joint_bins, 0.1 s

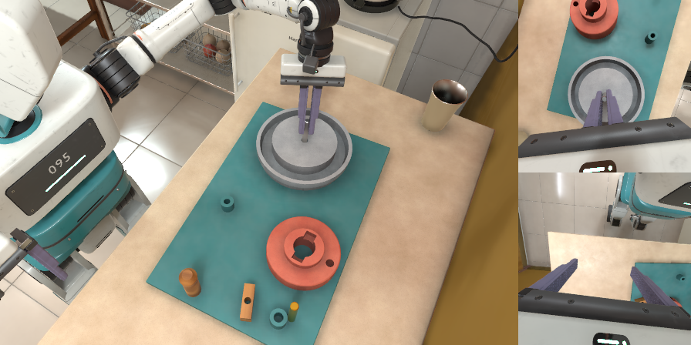R joints 151 46 -108 105 -43 107 -121, 321 -218 1223, 0 0 -100, 0 100 0, 128. L joints 134 68 -115 86 -65 95 -41, 464 395 1116, 14 -23 -96, -87 -50 0, 10. Torso joints 360. Camera 699 -155 1837, -30 45 -84, 83 55 0

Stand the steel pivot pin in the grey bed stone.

128 128 128 128 128 128 128 255 128 128 128 128 128 128 128 0 128
